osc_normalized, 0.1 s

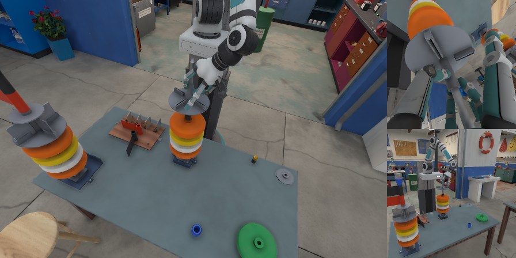R 455 82 503, 0 -56 -83, -3 -83 56, 24, tips 0 -16 145, 96 -31 142, 12 16 147, -15 17 148, -89 -29 145. Base. Camera 1009 273 913, -65 -19 -74, -37 93 8

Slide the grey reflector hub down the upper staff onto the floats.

[0.000, 0.000, -0.112, 0.000, 0.000, 0.000, 0.89, 0.000, -0.006, 0.001, 0.000, 0.000, 0.000, -0.008, 0.001, -0.002, 0.000, 0.000, 0.000, 0.000, 0.000, 0.000, 0.000, 0.000, 0.000]
